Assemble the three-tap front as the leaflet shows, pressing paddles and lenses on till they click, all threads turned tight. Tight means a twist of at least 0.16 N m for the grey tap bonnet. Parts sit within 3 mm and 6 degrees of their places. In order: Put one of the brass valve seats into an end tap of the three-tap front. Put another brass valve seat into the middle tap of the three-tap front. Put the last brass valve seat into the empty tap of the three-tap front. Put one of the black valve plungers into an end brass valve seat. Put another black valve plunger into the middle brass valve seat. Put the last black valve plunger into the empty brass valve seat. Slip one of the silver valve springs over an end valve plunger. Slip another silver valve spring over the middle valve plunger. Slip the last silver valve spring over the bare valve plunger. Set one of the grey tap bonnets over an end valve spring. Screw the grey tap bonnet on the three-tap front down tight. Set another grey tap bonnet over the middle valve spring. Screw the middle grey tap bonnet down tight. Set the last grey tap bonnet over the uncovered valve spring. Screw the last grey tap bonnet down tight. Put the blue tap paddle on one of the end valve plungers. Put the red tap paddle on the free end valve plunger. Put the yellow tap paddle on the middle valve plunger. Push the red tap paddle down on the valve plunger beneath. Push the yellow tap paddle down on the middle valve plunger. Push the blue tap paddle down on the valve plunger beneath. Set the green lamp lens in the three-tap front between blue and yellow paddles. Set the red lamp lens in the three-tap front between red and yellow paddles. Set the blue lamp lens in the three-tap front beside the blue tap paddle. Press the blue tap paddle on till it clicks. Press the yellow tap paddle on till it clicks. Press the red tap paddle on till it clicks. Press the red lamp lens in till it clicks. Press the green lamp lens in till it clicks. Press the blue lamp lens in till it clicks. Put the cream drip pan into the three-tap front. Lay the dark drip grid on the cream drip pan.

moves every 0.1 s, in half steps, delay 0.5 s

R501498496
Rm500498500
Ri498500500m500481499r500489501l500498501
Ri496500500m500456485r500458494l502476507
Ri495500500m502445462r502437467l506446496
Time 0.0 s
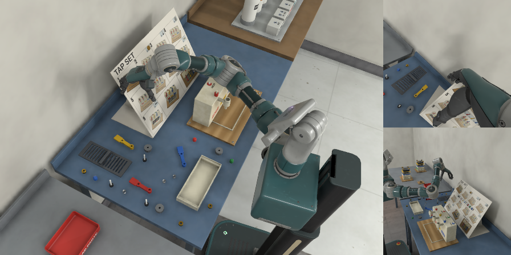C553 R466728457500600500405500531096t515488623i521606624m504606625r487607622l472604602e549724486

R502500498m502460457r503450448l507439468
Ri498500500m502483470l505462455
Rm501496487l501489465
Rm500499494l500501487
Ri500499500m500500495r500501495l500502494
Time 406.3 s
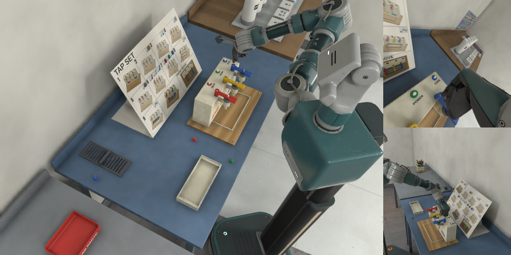C553 R565752534499600500516501599000t521544581i517548624m506544574r490540566l478538560e631660491

Rt499481498
hold
hold
B500500497
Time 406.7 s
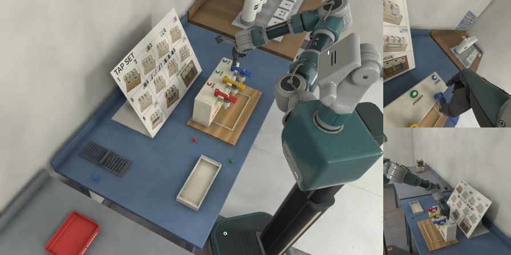C553 R565752534499600500516501599047t516507625i515594627m506544574r490540566l478539560e631660491

B500500487
B500500470
B500500452
B500501439
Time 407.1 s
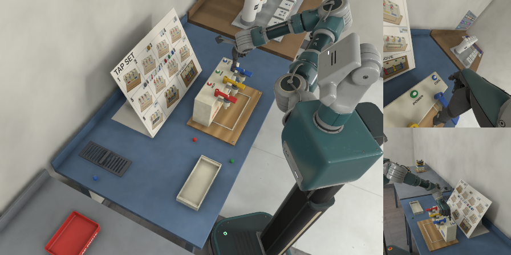C553 R565752534499600500516501599070t515489623i516604624m506544574r490540566l479539560e631660491

B499501433
B499500433
B500500438
B500500448
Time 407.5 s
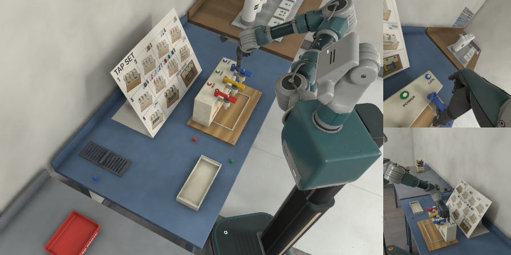C553 R576752537499600500523500597071t515488623i516604624m506544574r490540566l479539560e639660490

B500500463
B500500481
hold
hold
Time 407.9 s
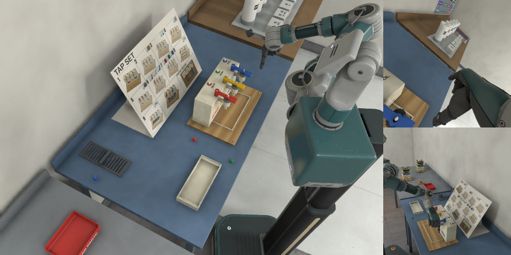C553 R607752540499600500542501591071t515488623i516604624m506544574r490540566l479539560e659660482

hold
hold
hold
hold
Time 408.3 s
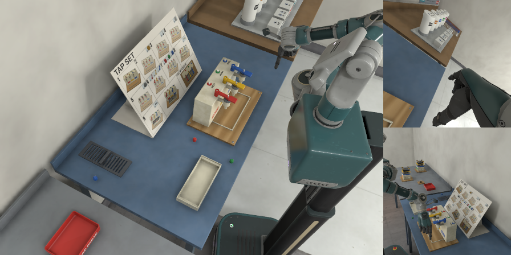C553 R619752540499600500548501588071t515488623i516604624m506544574r490540566l479539560e666660478

hold
hold
hold
hold
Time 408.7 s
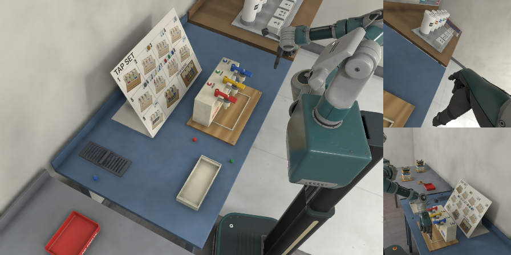C553 R618752540499600500548501588071t515488623i516604624m506544574r490540566l479539560e666660478

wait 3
R495498495t500502501i500499500
R489498485t500512502i500494501
R482500471500496500500t500516501i499489501
R473508449500482500500t500513499i499491500
R465518430500466500500t500509493i500495498
R458526421500452500500t500509487i500493490
R455532418500444500500t500510484i500490484e492480500
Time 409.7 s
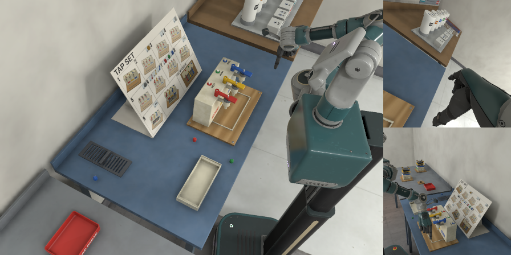C553 R618752540499600500548501588070t515488623i516603625m506544574r490540566l479539560e666660478

R455534418500442500500t501510488i501490484e477466513
R457532420500442500500t501512494i501490491e468468522
R458532423500444500500t501510498i502490497e477486521
R460532425500444502500t501504499i501494499e486504517
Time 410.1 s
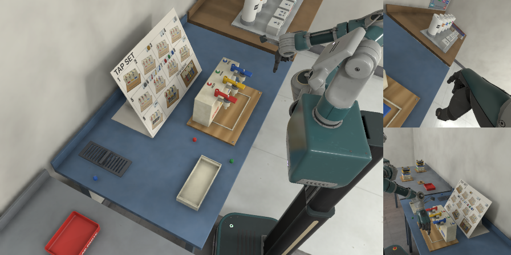C553 R613754531499600500536501593046t515505623i515590626m506544574r490540566l479539560e667659477

R461530428500442502500i501495500e483506523
R463530428500442500500t500499500e482512527
R462532432498442500500i500498500
R462532434498442500500
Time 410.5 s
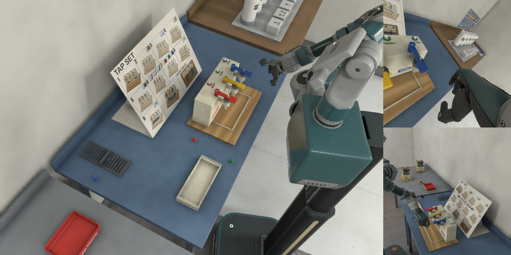C553 R604760514499600500496500600026t516519607i516576608m506544574r490540566l479539560e663654478

R462530432500442500500t500503499i500496498m500500499r500501499l500500499
R463528430500442502500t500502500i500500499m501500500l500499500
R463528430500442502500t500502500i500498500
R463528430500442500500i500502501m500500501l501500500
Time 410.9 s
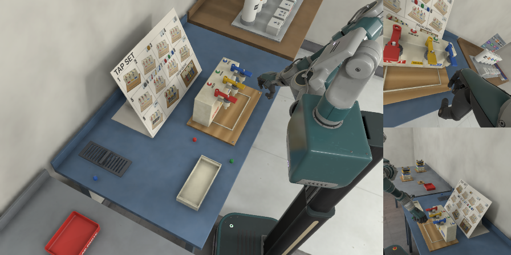C553 R595768497499600500451500587018t517523606i517568608m506544574r490540566l479539560e659657484

R463530430500444500500r500500501
R462532432500444500500e430534556
R463532430500442500500e399532563
R459532427500442500500e385532564
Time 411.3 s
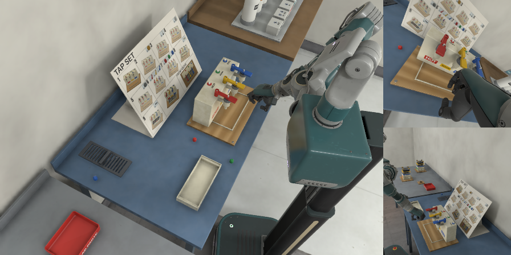C553 R587774483499600499419500559015t517525606i517567607m506544574r490541566l478539559e655664490

R458534423498442500500e382544551
R458536421498444500500e397556536
R459540419500444500500
R459538419500444500500
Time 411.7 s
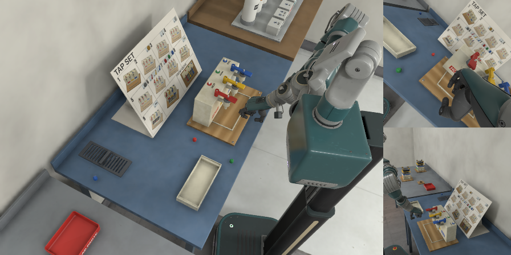C553 R580780470499600499403500525015t517526606i517568608m506543574r490541566l479539559e646670499

R462536426500452500500
R467534437500462500500
R478526454500478500500
R486518472
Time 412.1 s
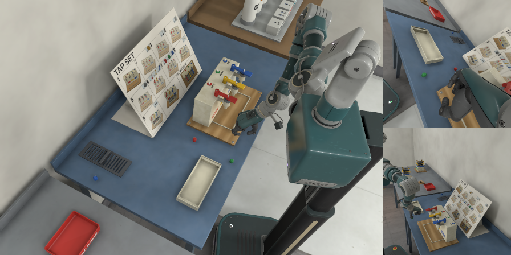C553 R572787454500600499401500483015t517526606i517568608m506543574r490541566l479539559e621679510

R495510487
hold
hold
hold
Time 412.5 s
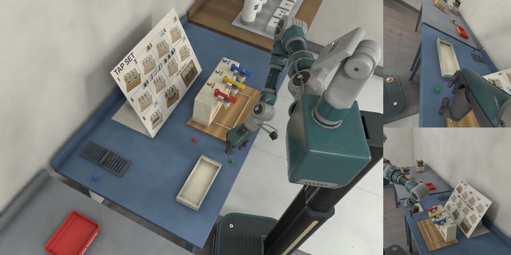C553 R564795439501600499414500450015t517526606i517568608m506543574r490541566l479539559e604694512

hold
hold
R502500498
R504500499
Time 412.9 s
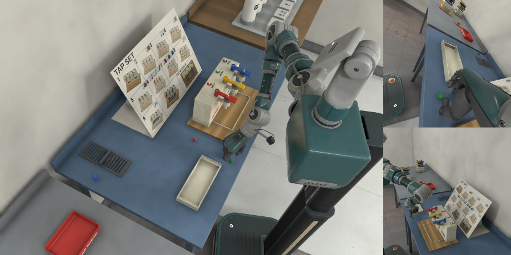C553 R562798436501600499415500447015t517526606i517568608m506543574r490541566l479539559e599698511

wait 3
R498514500
R496530499
R498538500500500502500
R500538498
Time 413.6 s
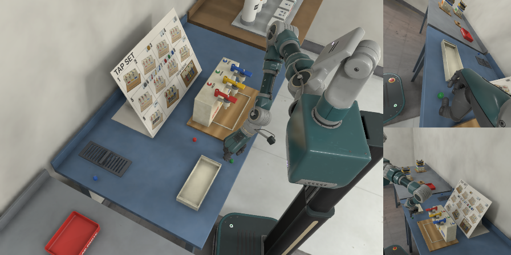C553 R563798436501600499415500447015t517526606i517568608m506543574r490541566l479539559e600698511

R500530498
R500518498
R500508498
hold
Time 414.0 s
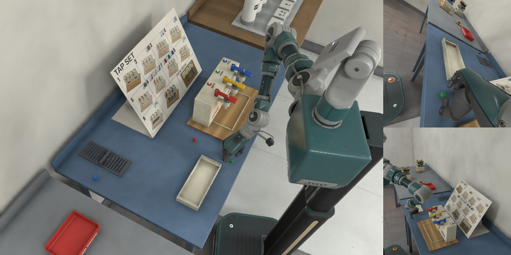C553 R562803436500600499415500447015t517526606i517568608m506543574r490541566l479539559e598702510

hold
Rt501502500i500497500
Rt500505500i500495500
Rt500504500i500495500
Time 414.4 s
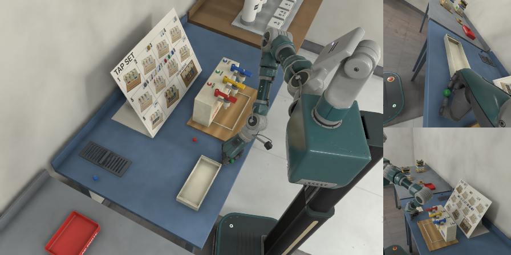C553 R562808436500600499415499447015t517526606i517568608m506543574r490541566l479539559e596705510

Rt500503500i500495500
Ri501495500
Rt501502500i501495500
Rt500503500i500495500
Rt500499500i500499499
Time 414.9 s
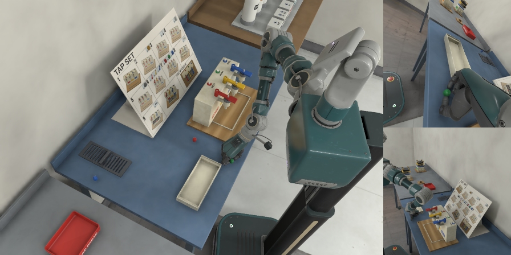C553 R562808436500600499415499447010t517529606i517565608m506543574r490541566l479539559e596705510

Rt500502499i500497498m500500498r500500498l500500499
Rm500500497r500500497l500500497
Rt501504498i501496498m500500497
Rt500504498i501495498m500500497r500500497l501500497
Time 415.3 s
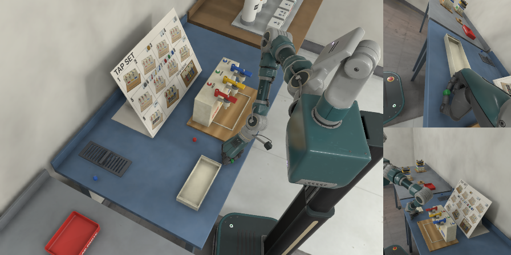C553 R562808436500600499415499447005t518531606i518560608m506543574r490541566l479539559e596705510

Rm500500497r500500497
Rm500500497l501501498
Rm500500497r500500497l500501498
R502498498
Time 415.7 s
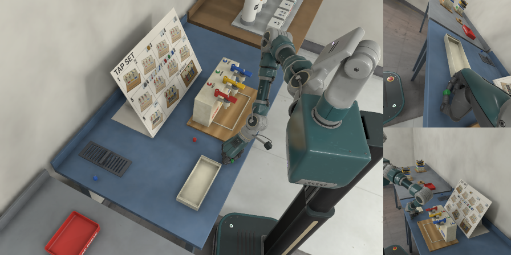C553 R562808436500600499415499447004t518532606i518559608m506544572r490540564l479539557e596705510

R506490501t500502499m500500497r500501498l500501498
R511480507
R524466522502510500500
R537454535500522500500m500501499r500501499
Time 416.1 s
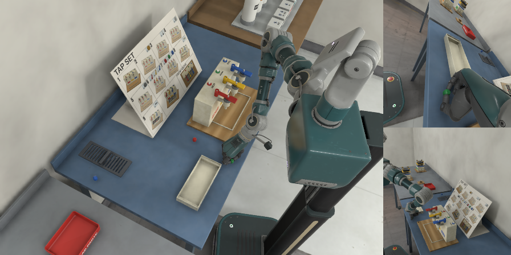C553 R562808436500600499415499447004t518533606i518560608m506544568r490540561l479540555e596705510

R552446549500534500500
R563444557500542500500
R567446565500548500500
R569448567500552500500
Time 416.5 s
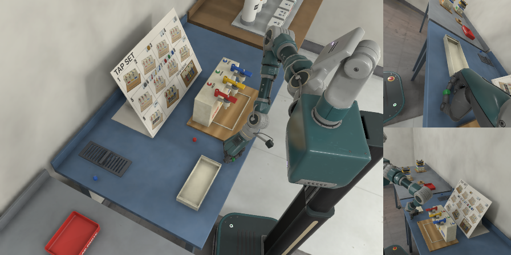C553 R564804439500600499414500449004t518533606i518560608m506544565r490541559l479541552e600700511

R567450566500554500500
R564450570500554498500
R557450574500556498500
R550450577500558500500
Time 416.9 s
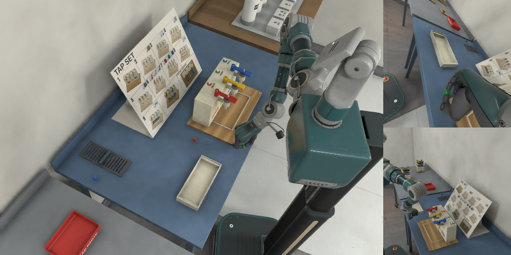C553 R575794449500600499404500472004t518533606i518560608m506545564r490542558l479541552e612689512

R543450582500558500500
R536450586500558498500
R529450589500558498500
R525450590502558500500e545430438
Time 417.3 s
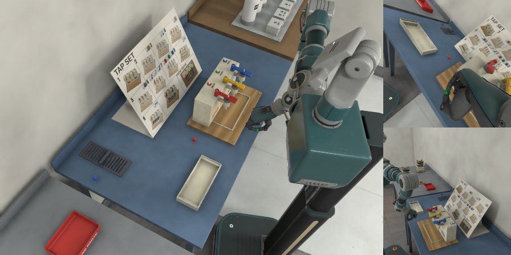C553 R590782466500600499401500516004t518533606i518560608m506545564r490542558l479541552e627665507

R520450591502558500500
R516450592500558500500
R511450595500558498500
R505452597502556498500
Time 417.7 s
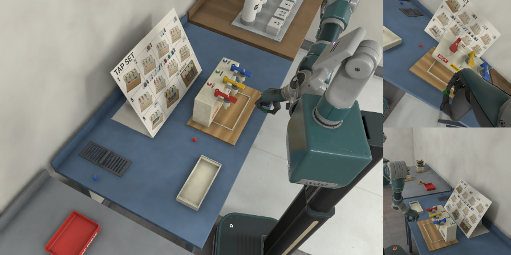C553 R598772482500600499414501551004t518533606i518560608m506545564r490542558l479541552e635651499

R501452597502554498500e464460486
R501452597500552500500e461466489
R499452596500550500500e456470496
R497454594500548498500e448476503
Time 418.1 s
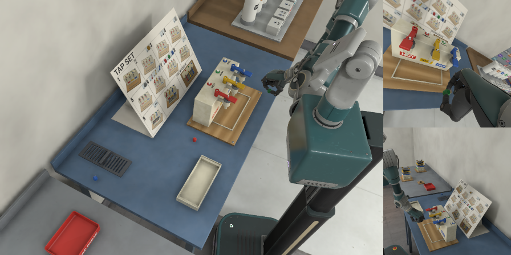C553 R602762502499600499443501582004t518533606i518560608m506545564r490542558l479541552e641637487

R495458585502540498500e438480504
R496464571502528500500e431482507
R497474549500516500500e449490507
R499484531500506500500e472498506
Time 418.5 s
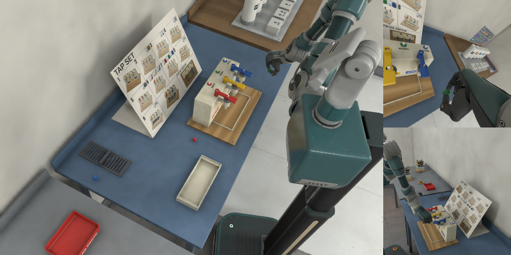C553 R603752523499600499479501598004t518533606i518560608m506545564r490542558l479541552e633627483

R501492513e488502506
Re497504503
R500498498502500500500
hold
